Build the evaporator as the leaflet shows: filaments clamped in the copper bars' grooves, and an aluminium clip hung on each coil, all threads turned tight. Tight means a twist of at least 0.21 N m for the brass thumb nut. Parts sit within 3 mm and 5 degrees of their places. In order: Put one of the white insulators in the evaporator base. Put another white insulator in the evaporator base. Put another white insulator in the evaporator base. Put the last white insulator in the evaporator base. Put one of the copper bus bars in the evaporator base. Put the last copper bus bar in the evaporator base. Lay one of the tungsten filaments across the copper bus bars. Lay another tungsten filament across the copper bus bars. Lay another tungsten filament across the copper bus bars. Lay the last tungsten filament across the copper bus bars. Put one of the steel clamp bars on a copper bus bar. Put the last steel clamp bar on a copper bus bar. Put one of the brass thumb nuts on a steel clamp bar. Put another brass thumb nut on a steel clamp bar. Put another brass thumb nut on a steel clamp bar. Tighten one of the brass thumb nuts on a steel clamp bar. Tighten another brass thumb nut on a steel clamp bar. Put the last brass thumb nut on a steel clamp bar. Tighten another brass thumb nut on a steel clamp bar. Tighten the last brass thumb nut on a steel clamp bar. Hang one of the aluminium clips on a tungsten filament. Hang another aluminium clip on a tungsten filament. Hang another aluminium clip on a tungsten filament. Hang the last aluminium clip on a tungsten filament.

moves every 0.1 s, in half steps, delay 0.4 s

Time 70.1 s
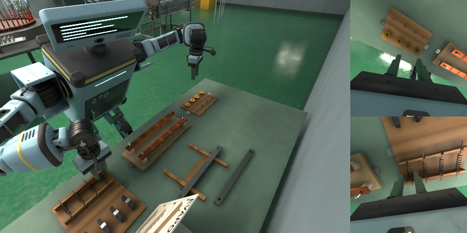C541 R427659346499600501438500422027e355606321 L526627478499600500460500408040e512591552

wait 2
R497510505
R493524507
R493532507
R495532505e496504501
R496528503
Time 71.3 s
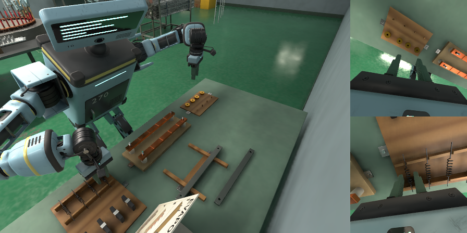C541 R426667348499600501438500422027e354608321 L526627478499600500460500408040e512591551

hold
hold
hold
hold
R500482500
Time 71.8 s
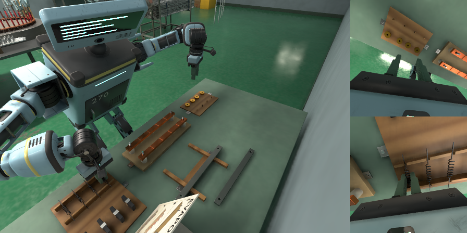C541 R426668347499600501438500422011e354608321 L526627478499600500460500408040e512591551

R502462500
R502442502
R505428507
R525428526
R546440550e574474492
R562464568
R569488576
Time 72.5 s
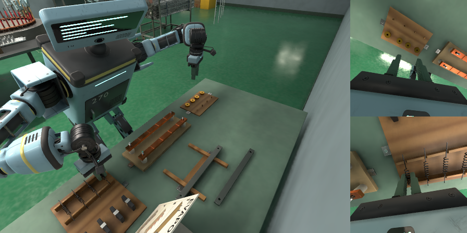C541 R426659348499600501438500422011e354605321 L526627478499600500460500408040e512591551

R571502582
R571502582
R573502582e613496527
R573502582e611492538
R573500582e604494543
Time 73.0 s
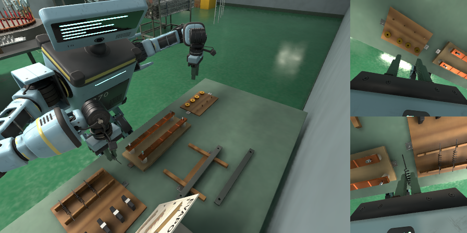C541 R441648363499600501438500422011e380602321 L526627478499600500460500408040e512591551

R572500580
R570504580
R571502582
R571500582
R573500582e579492575
